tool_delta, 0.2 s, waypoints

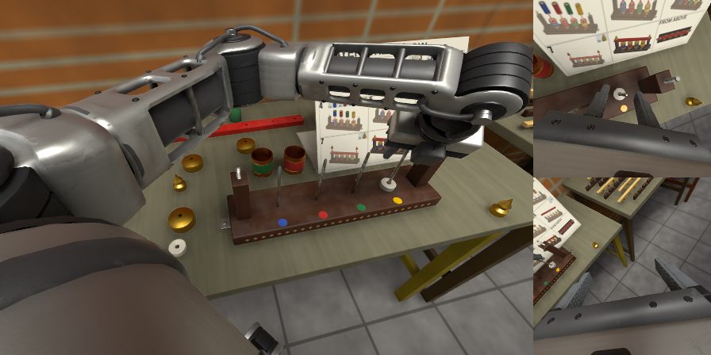R 496 151 3, 35 71 61, 87 0 -50, 110. L 259 288 332, 16 87 48, 96 -1 -30, 44. Base. Head 38 47. Camera 1170, 0 73 69, 100 0 0

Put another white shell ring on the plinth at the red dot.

R500500500 L515474462500500500500 B500500500
